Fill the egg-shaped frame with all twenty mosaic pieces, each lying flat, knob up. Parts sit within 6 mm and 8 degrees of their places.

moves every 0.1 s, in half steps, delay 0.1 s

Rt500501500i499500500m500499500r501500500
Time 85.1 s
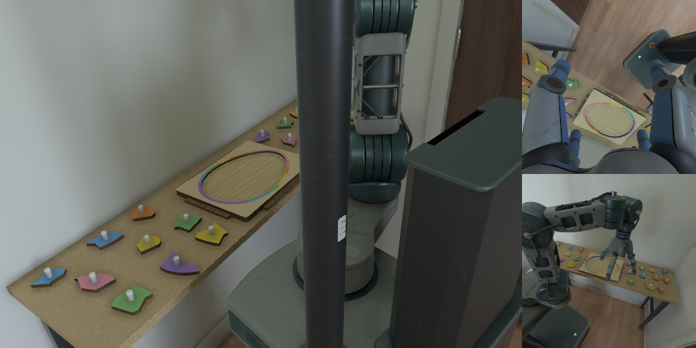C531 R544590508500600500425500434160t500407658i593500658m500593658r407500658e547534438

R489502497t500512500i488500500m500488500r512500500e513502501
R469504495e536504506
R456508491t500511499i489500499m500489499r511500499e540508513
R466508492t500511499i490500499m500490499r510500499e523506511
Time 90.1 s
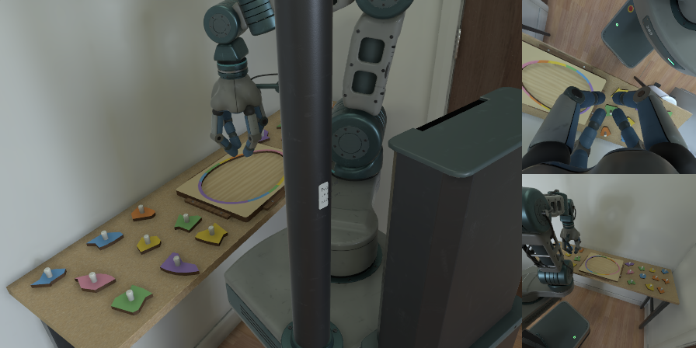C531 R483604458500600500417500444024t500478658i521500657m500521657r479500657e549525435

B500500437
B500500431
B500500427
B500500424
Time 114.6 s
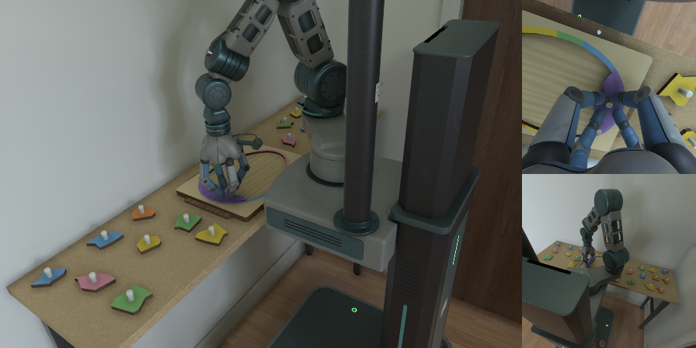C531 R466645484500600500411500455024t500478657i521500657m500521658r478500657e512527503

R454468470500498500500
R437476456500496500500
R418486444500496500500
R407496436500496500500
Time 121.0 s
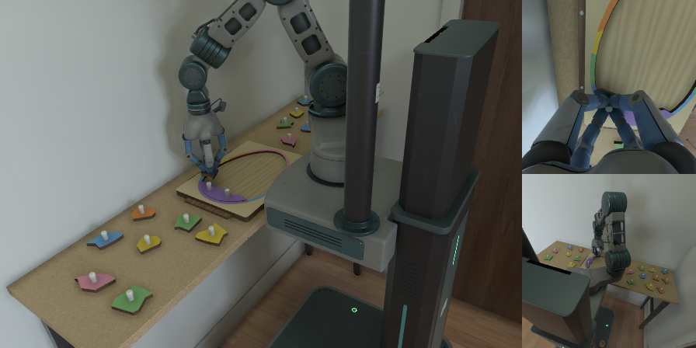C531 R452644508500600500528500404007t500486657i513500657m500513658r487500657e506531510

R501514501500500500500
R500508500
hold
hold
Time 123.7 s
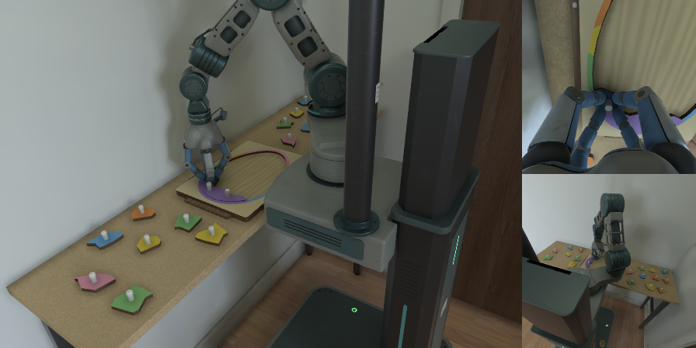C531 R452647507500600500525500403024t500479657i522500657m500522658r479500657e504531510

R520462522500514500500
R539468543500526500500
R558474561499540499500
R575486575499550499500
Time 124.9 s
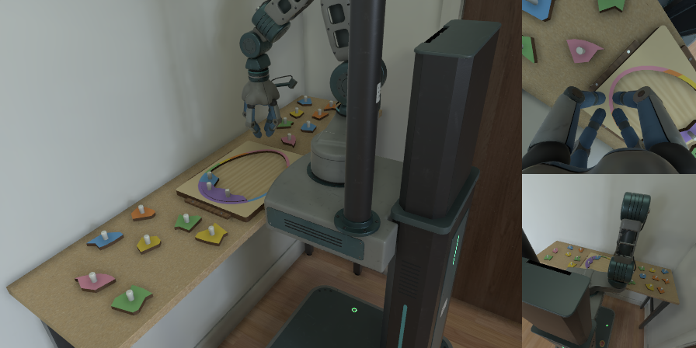C531 R494639551499600500432499427024t500479657i522500657m500522658r479500657e540527519

R588500590501560499500
R588500590500560500500
R587502589500558500500
R578510580501552499500
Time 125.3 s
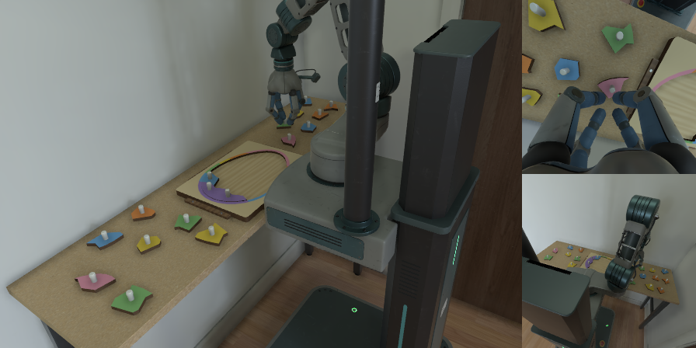C531 R513638570499600500407499463024t500479657i522500657m500522658r479500657e546528526

R567520569501544499500
R546524550501532499500
R529524530501520499500
R513518512501510499500
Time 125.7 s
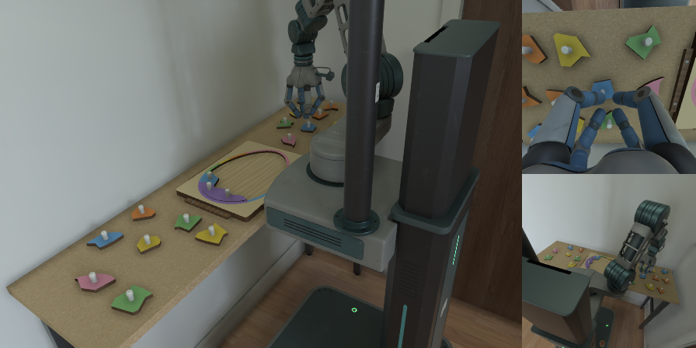C531 R526643583500600500400500492024t500479657i522500657m500522658r479500657e548532533

R503512503
hold
hold
hold
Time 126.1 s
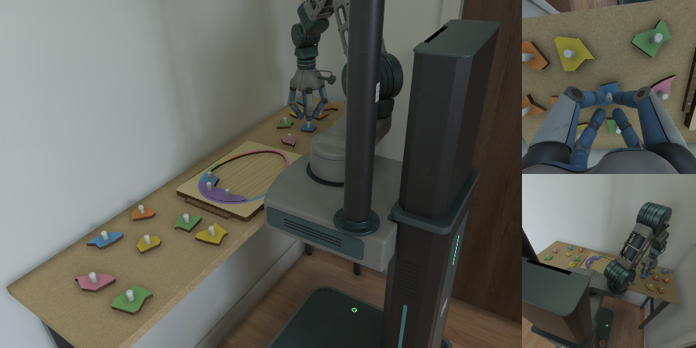C531 R527645584500600500400500494024t500479657i522500657m500522658r479500657e548532534

hold
R500514500
R501528499
R501530499
R500524500t500504500i495500500m500494499r504500500
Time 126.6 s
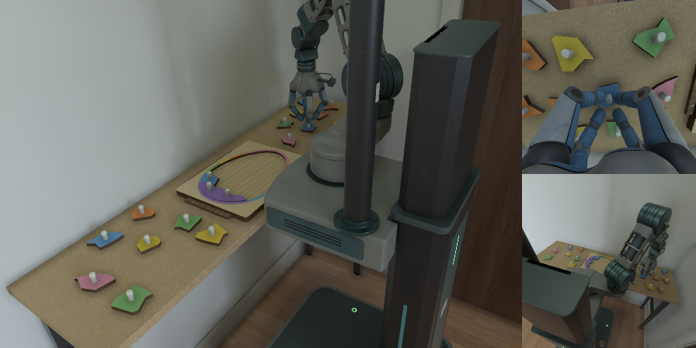C531 R527649584500600500400500494024t500479657i522500657m500522658r479500657e547534537

R500516500
R500508500t500504500i495500500m500495500r504500500
Rt500505500i495500500m500496500r504500500
Ri495500500m500496500r504500500
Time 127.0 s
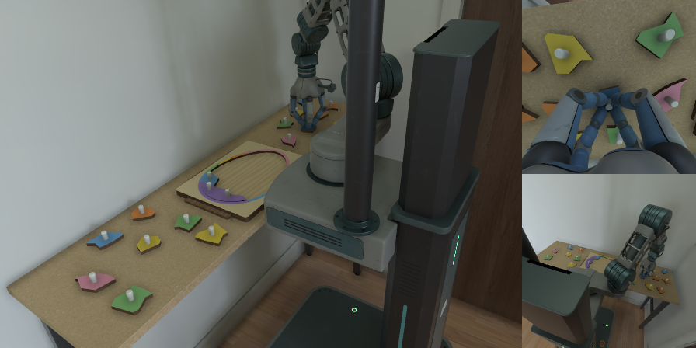C531 R527651584500600500400500494014t500483657i517500657m500516657r483500657e546535538

R500500500t500505500i495500500m500495500r504500500
Rt500501499i498500499m500498499r501500499
Rt500504497i494500496m500494496r505500497
Rt500507496i489500494m500489494r510500495
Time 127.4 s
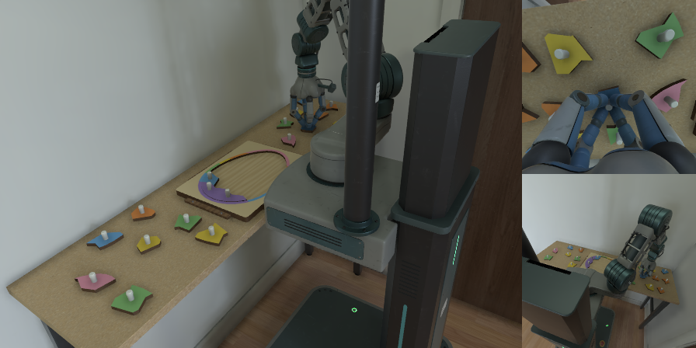C531 R527651584500600500400500494011t500485657i515500658m500515658r485500657e546534538

R500498500t500508496i488500493m500488493r512500494
R500484500
R499470499r510500495
R493458490
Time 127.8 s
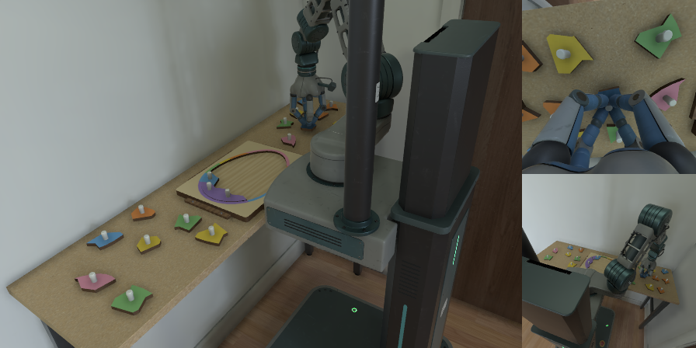C531 R527649584500600500400500494009t500486657i514500657m500514657r486500657e546534537

R483454478
R465456456500498500500
R449462435
R434476418500498500500
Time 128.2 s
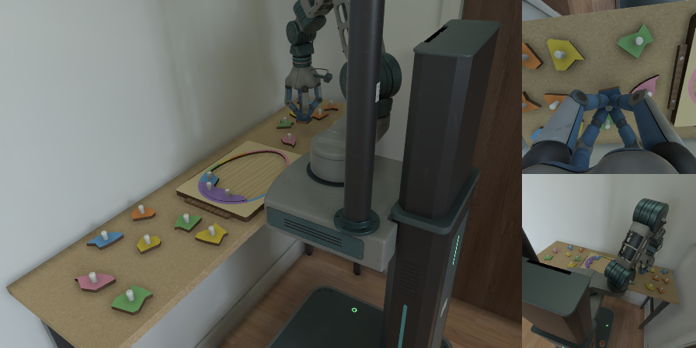C531 R520639575500600501400500494009t500486657i514500657m500514657r486500657e547528526

R427490405499498501500
R424498403
R424500403497498500500
R424500403499496499500e484498476
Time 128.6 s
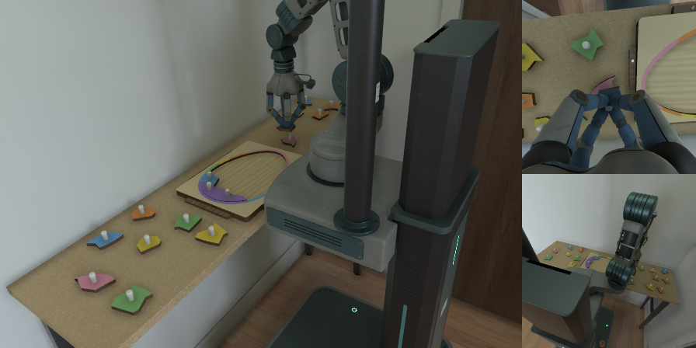C531 R505638555500600501400500492009t500486657i514500657m500514657r486500657e544525517

R424500403
R426500401499498501500
R423500401
R423500401499498501500
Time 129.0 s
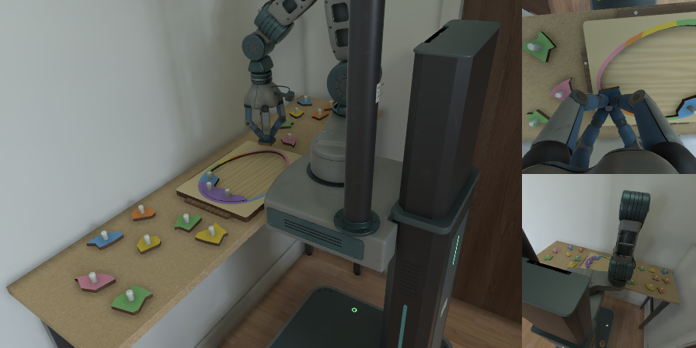C531 R490638537500600501400500491009t500486657i514500657m500514657r486500657e540525514

R424500403497496500500
R424500403
R426502404500498500500
R432506412
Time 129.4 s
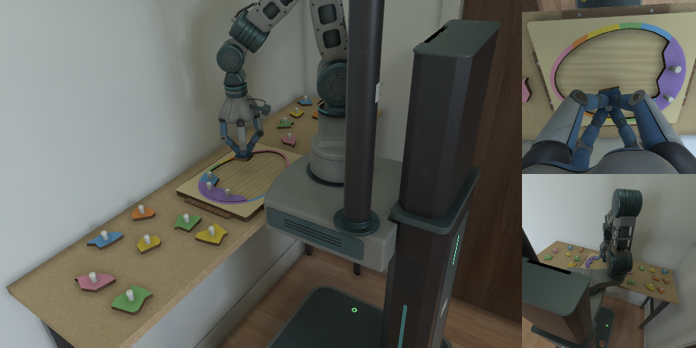C531 R472638513500600501401501489009t500486657i514500657m500514657r486500657e526525512

R442512425499498501500
R459522447
R475530468
R488528486
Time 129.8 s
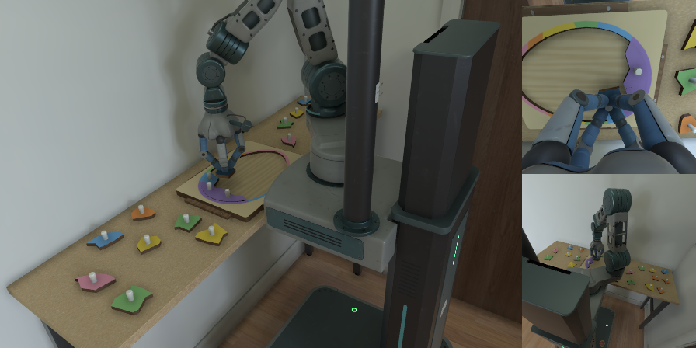C531 R463642501500600500401500488009t500486657i514500657m500514657r486500657e514527509

R497522497
R501514501i489500495m500489495r511500495
hold
R500502500
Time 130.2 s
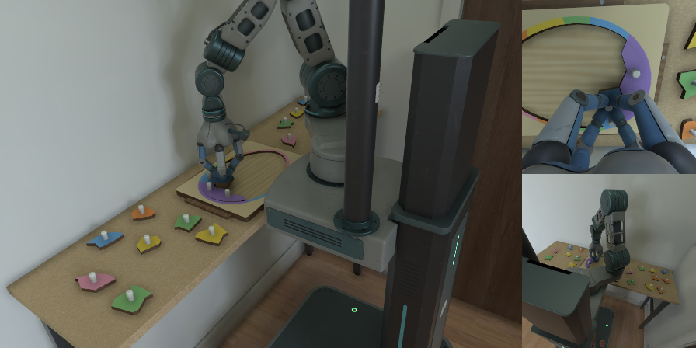C531 R462646501500600500401500488009t500486657i514500657m500514657r486500657e511528508

hold
Rt500505498i493500496m500493496r507500496
hold
R500500500500498500500
R500502500500496500500
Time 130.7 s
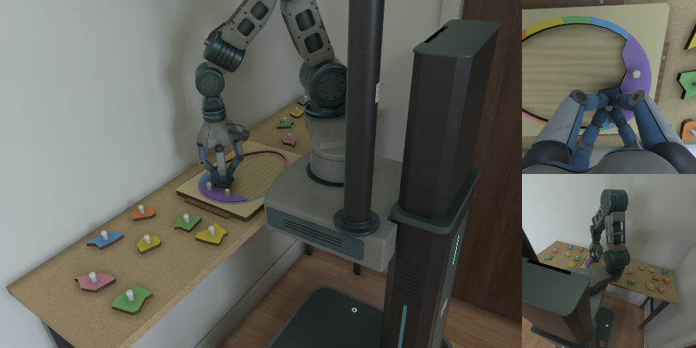C531 R462646501500600500401500488010t500486657i514500657m500514657r486500657e511528508

R501504501500496500500
R501508501
R500508500500498500500
R500510500e499506499
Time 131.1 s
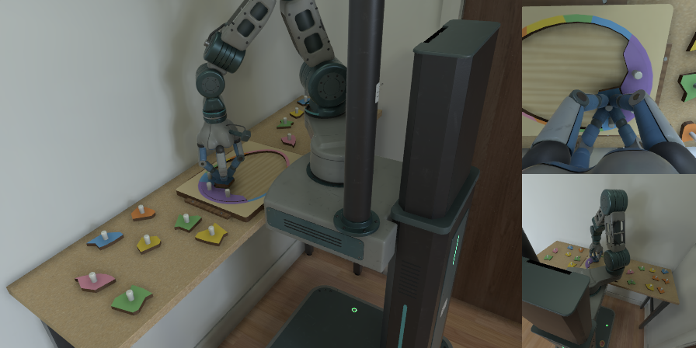C531 R463647501500600500401500485009t500486657i514500657m500514657r486500657e510528508

R500510500
R499508499
R494504497
R494502497
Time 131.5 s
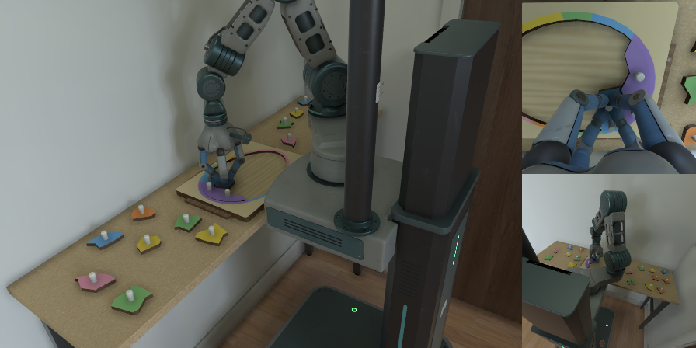C531 R462649501500600500401500485009t500486657i514500657m500514657r486500657e508529508

R496500499t500504498i494500497m500494497r506500497
Rt500501499i498500499m500498499r502500499
R499500499t500499500i501500500m500501500r499500500
Rt500497500i503500500m500503500r497500500
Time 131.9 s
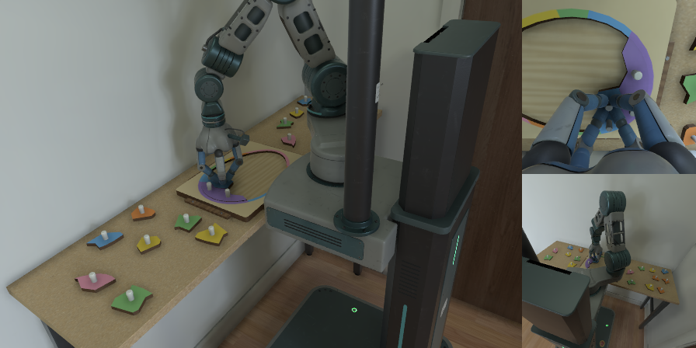C531 R461649500500600500401500485011t500485657i515500657m500515657r485500657e508530508

Rt500495500i505500500m500505500r495500500
Rt500494500i506500500m500506500r494500500
Rt500496500i504500500m500504500r496500500
hold
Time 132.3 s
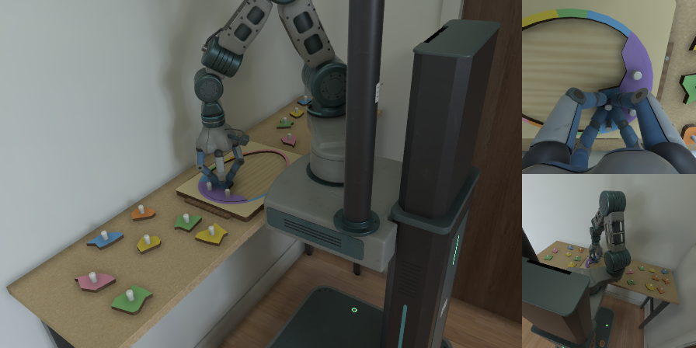C531 R461649500500600500401500485022t500479657i520500657m500520657r480500657e508530507

hold
hold
R500482500
R499464499500502500500
R490458493500506500500
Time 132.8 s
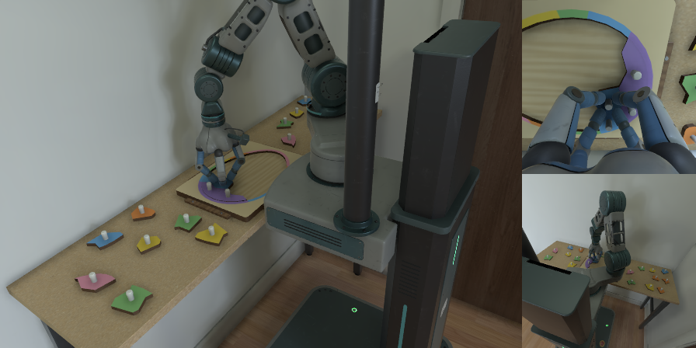C531 R461647500500600500401500485024t500478657i521500657m500521657r479500657e511528508

R476462482500514500500
R451470464500526500500
R431478448500538500500
R412490433500550500500
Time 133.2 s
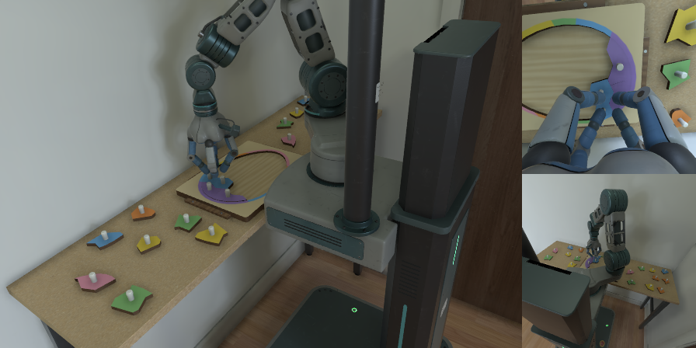C531 R454639495500600500400500499024t500478657i521500657m500521657r479500657e507528506

R401498424500556500500
R395500422500558500500
R395500422500560500500
R396500420500560500500e413540452
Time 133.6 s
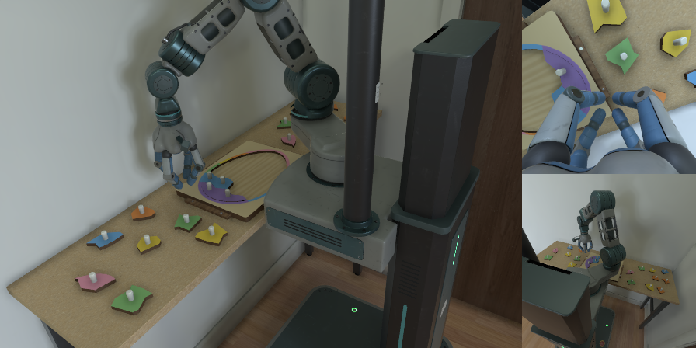C531 R436638481500600500406500534024t500478657i521500657m500521657r479500657e492532499

R396502420500558503500
R396502423500558503500
R396502423500558503500
R406512430500554503500
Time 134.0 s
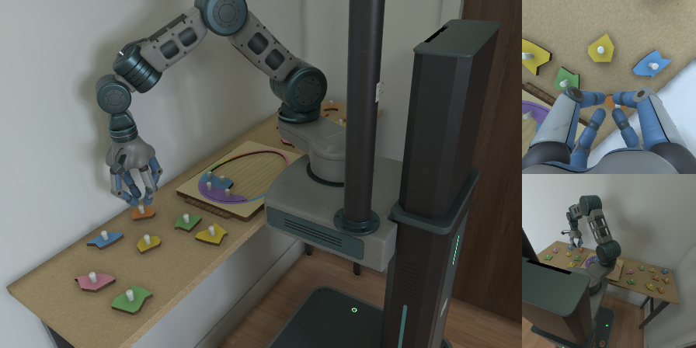C531 R411638462501600500433500575024t500478657i521500657m500521657r479500657e468543485

R422522440500546503500
R444526457499532501500
R464524474499520501500
R484518490
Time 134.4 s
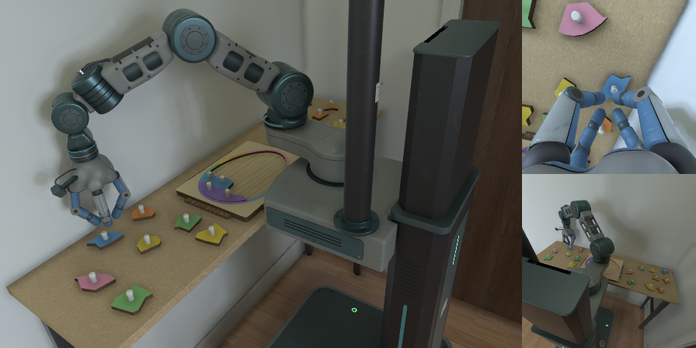C531 R396643451501600500458500591024t500478657i521500657m500521657r479500657e456551477

R496510499500502503500
R501506501
hold
hold
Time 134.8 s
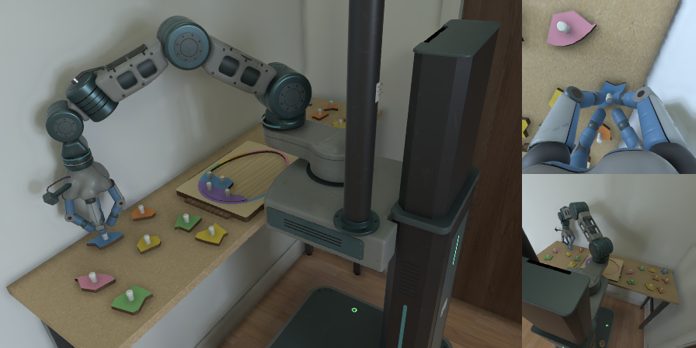C531 R394645450500600500460500592024t500478657i521500657m500521657r479500657e455552476

hold
R500514503
R500526503
R500530503
